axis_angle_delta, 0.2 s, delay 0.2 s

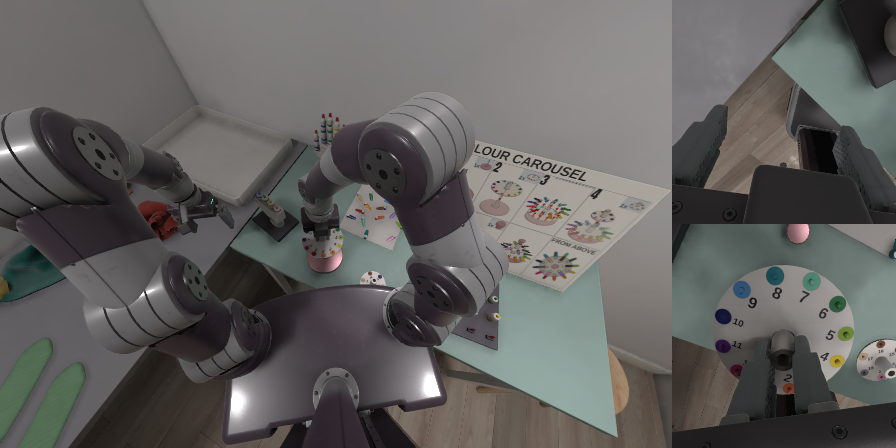R 317 -11 151, 0 0 -100, 0 -100 0, 19. L 378 300 183, 1 0 -100, 0 -100 0, 94. Base. Camera 8 -8 744, 50 -7 -86, -14 -99 0

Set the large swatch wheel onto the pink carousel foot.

right position: -0.1 0.0 -1.7; rotation: 0.54 -0.84 -0.07 0.1; gripper: 1.3
left position: -0.1 0.0 0.1
base: 0.0 0.0 0.0
